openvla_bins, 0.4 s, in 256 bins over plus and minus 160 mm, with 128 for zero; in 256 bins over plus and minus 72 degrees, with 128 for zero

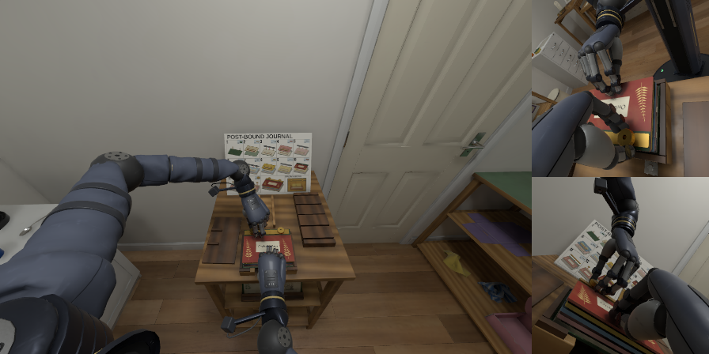R -3 256 570, -2 8 100, -2 -100 8, 0, tips 12 49 121, 21 49 125, 3 53 127, -13 46 121, -28 49 109. L -43 190 641, 0 78 63, -56 -52 65, 22, tips 15 -31 126, 22 -65 127, 6 -71 126, -10 -40 66, -21 -39 59. Base. Camera 634, 0 -78 -63

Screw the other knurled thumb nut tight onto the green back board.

128 128 128 128 128 128 0 128 128 128 128 128 128 128 128 128 128 128 128 128 128 128 128 128 128 128 128 128 15 128 117 123 128 129 128 128 129 128 128 128 128 128 128 128 128 128 128
